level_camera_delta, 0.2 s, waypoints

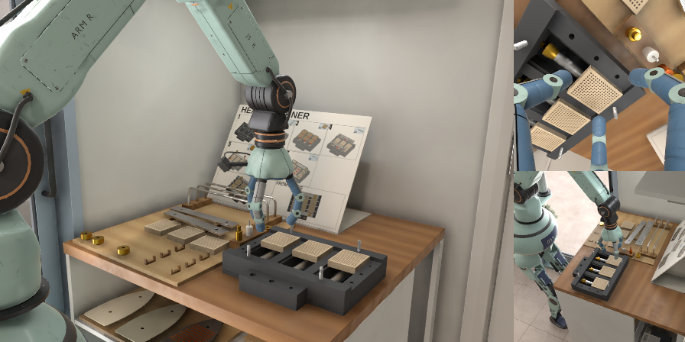R 29 318 908, 1 100 1, 40 -1 92, 70, tips 0 -41 146, 38 22 147, -38 21 147. Base. Camera 405, 0 24 97, 100 -2 0

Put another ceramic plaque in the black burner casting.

R474499506499466500499t500499500i500499500m500500499 B500500500
